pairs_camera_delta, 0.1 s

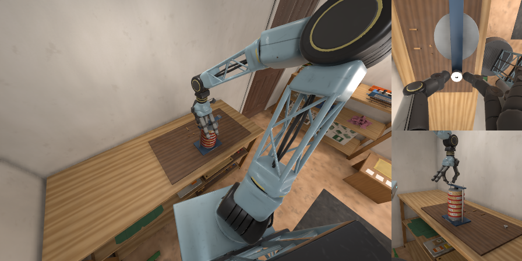R 32 -44 832, 0 67 74, 52 63 -57, 29, tips 0 -28 175, 30 125 157, 0 25 178, -30 125 157. Head -17 48. Camera 884, 0 -67 -74

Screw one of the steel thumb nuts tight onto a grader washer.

position x=+0 y=+0 z=+0 rotation rx=+0.0 ry=+2.3 rz=+2.6 grip=-8 thumb thumb_x=+0 thumb_y=+3 thumb_z=+0 index index_x=+0 index_y=+0 index_z=+0 middle middle_x=+0 middle_y=-5 middle_z=+0 ring ring_x=+0 ring_y=+0 ring_z=+0
